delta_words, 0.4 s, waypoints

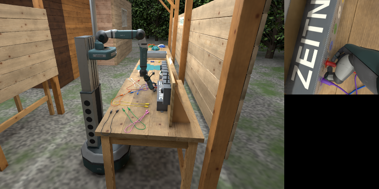R 155 634 1659, 66 48 57, -6 79 -61, 11, tips 17 29 106, 18 65 107, 6 44 70. Base. Camera 1509, 0 39 92, 100 -1 0

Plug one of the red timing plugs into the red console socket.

R right 0 tipaway 0 close 1t500500500i500500500m500500508 B500500500
